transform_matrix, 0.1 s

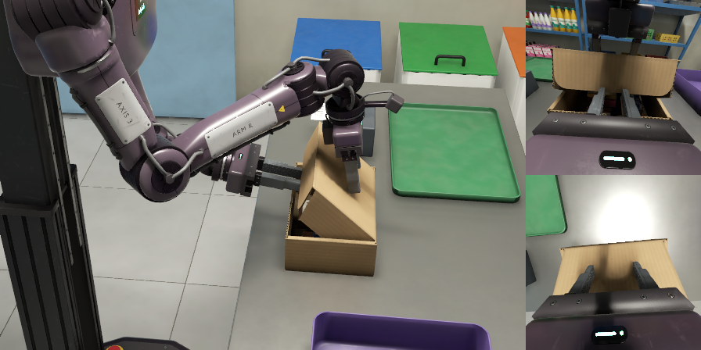R 500 3 136, 18 0 -98, -1 -100 0, 70. L 390 2 119, 98 0 -18, 0 -100 0, 30. Base. Camera 456 -1210 944, -8 83 -56, 99 10 0
right matrix: 0.984 -0.005 0.175 0.500 -0.005 -1.000 -0.003 0.003 0.176 0.002 -0.984 0.136; gripper: 0.070
left matrix: 0.175 -0.003 0.985 0.390 0.002 -1.000 -0.003 0.002 0.985 0.002 -0.175 0.119; gripper: 0.030
base: 0.000 0.000 0.000

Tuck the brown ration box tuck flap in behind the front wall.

right matrix: 0.985 -0.005 0.173 0.500 -0.004 -1.000 -0.004 0.003 0.173 0.003 -0.985 0.135
left matrix: 0.176 -0.003 0.984 0.400 0.002 -1.000 -0.003 0.002 0.984 0.002 -0.176 0.116
